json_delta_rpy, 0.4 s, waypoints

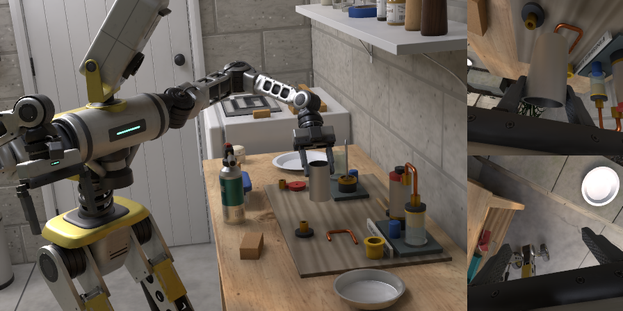R 339 -360 316, 22 -1 -97, -9 -100 -1, 110. L 409 390 192, 46 -45 -77, 70 72 0, 57. Base. Camera 1368 -1006 772, -64 71 -29, 75 65 -8

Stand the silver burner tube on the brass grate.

{"right": {"position": {"x": -0.1, "y": -0.2, "z": 0.0}}, "left": {"position": {"x": -42.6, "y": 143.0, "z": 65.9}, "rotation": {"roll": 0.1, "pitch": -0.2, "yaw": 21.2}, "grip": 0.45}, "base": {"forward": 0.0, "left": 0.1, "turn_left": 0.0}}
